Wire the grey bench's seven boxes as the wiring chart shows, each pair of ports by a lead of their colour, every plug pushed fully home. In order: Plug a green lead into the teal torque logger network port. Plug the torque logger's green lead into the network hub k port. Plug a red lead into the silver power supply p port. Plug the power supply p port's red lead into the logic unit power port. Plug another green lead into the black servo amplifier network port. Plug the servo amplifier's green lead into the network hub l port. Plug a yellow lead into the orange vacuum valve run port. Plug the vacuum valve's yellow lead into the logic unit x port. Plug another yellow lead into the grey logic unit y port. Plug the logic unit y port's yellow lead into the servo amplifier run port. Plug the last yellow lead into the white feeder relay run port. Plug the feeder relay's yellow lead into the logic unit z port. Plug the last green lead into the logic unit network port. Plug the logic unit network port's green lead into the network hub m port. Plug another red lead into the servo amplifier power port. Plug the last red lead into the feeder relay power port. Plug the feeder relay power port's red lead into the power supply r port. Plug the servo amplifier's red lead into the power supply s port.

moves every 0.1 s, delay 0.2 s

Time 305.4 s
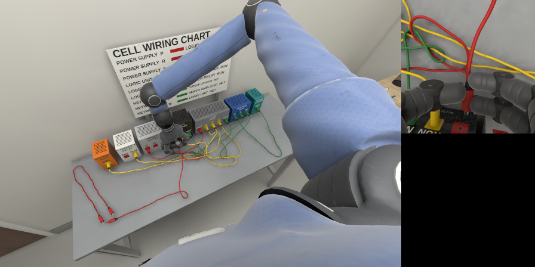C551 R470685378514599506412515456003t500486659i515509661m485513661e546545402 E474552

R495508506
R497503503
hold
hold
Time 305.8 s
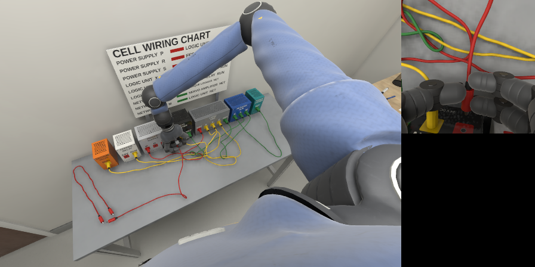C551 R469691383514599506411515456003t500486659i515509661m485513661e545550402 E474552

hold
hold
hold
hold
hold
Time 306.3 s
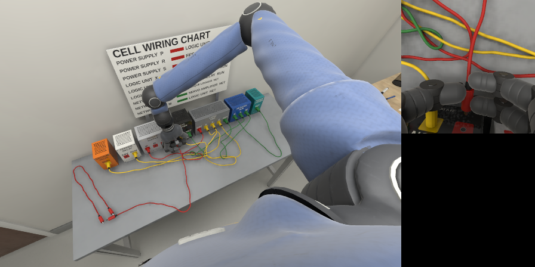C551 R469692384514599507411515456003t500486659i515509661m485513661e545550402 E474552

R498498502501500500500
R497498507
R496498508e498497500
R496498507501499500500
R497498506
R498499504
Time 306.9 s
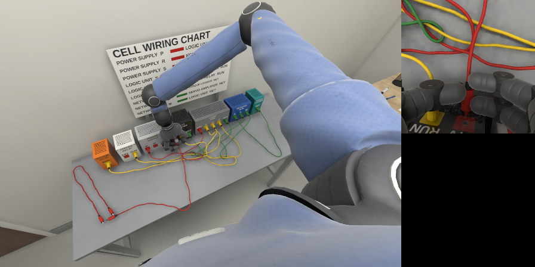C551 R468691387514599507411516457003t500486659i515509661m485513661e544549402 E474552

R498499503
R497500502
R497499502
R497498503
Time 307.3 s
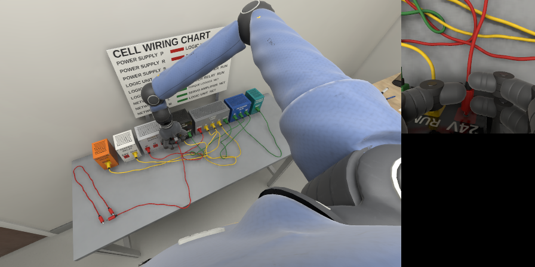C551 R467692389514599508412516456003t500486659i515509661m485513661e543549402 E474552

R496498505
R496498506
R495498507
R495498507
